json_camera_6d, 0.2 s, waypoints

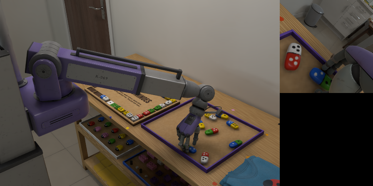R 209 220 1325, 7 87 49, -71 38 -59, 42, tips 15 19 122, 23 76 123, 6 76 123, -9 31 79, -18 32 70. Base. Camera 883, -6 -87 -49
{"arm": {"position": [0.209, 0.220, 1.325], "rotation": [0.698, 0.311, -0.645, -0.713, 0.384, -0.586], "gripper": 0.042, "thumb": [0.015, 0.019, 0.122], "index": [0.023, 0.076, 0.123], "middle": [0.006, 0.076, 0.123], "ring": [-0.009, 0.031, 0.079], "little": [-0.018, 0.032, 0.070]}, "base": [0.000, 0.000, 0.000]}

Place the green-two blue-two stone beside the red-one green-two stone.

{"arm": {"position": [0.209, 0.223, 1.326], "rotation": [0.679, 0.321, -0.660, -0.731, 0.376, -0.570], "gripper": 0.043, "thumb": [0.015, 0.019, 0.122], "index": [0.023, 0.076, 0.123], "middle": [0.006, 0.076, 0.123], "ring": [-0.009, 0.031, 0.078], "little": [-0.017, 0.033, 0.070]}, "base": [0.000, 0.000, 0.000]}
